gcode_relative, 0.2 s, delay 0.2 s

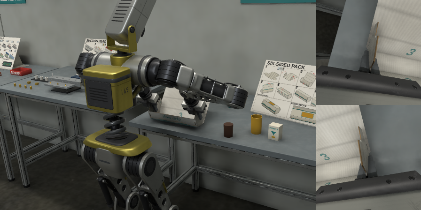R 430 -141 853, 55 0 -84, 1 -100 0, 2. L 429 133 853, 55 0 -84, 1 -100 0, 1. Base. Camera -1109 -975 1545, 77 54 -33, 56 -83 -6

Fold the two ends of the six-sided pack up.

T1 G91 G1 X-0.4 Y0.2 Z-0.2 A0.0 B-0.2 C0.0 S0.0
T2 G91 G1 X-0.4 Y0.2 Z-0.1 A0.1 B-0.5 C0.0 S0.0
